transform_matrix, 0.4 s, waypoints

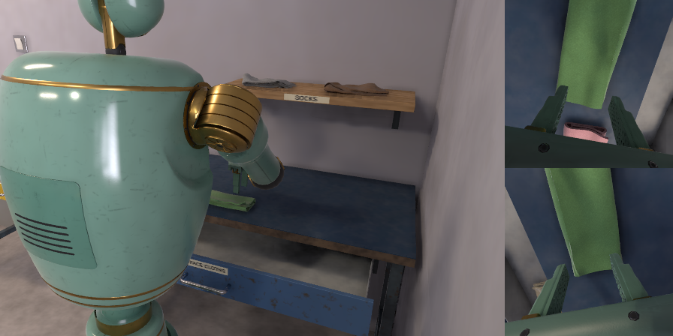R 543 -51 859, 0 5 -100, 100 -3 0, 52. L 551 122 859, 0 -5 -100, -100 3 0, 52. Base. Camera -543 -535 1390, 86 35 -36, 38 -92 2
right matrix: 0.027 1.000 0.001 0.543 0.998 -0.027 0.052 -0.051 0.052 0.000 -0.999 0.859; gripper: 0.052
left matrix: -0.034 -0.999 0.001 0.551 -0.998 0.034 -0.051 0.122 0.050 -0.003 -0.999 0.859; gripper: 0.052
base: 0.000 0.000 0.000

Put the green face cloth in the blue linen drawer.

right matrix: 0.039 0.998 -0.046 0.549 0.998 -0.036 0.052 -0.052 0.050 -0.048 -0.998 0.811; gripper: 0.047
left matrix: -0.032 -0.999 -0.029 0.560 -0.998 0.033 -0.056 0.123 0.057 0.027 -0.998 0.811; gripper: 0.048
